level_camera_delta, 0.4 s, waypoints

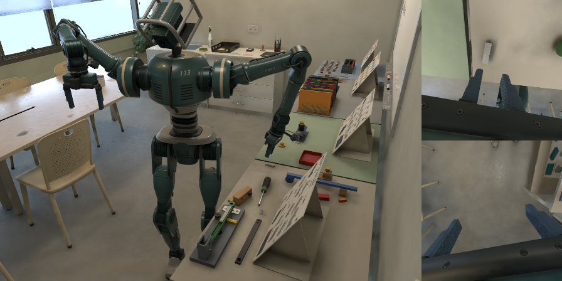R -479 442 1160, 0 100 0, 98 0 -19, 110. L 265 840 1455, -21 97 14, -55 0 -84, 31. Base. Camera 925, -2 46 89, 100 3 0

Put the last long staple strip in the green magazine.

R500500500 L507526515498497496500 B500500500
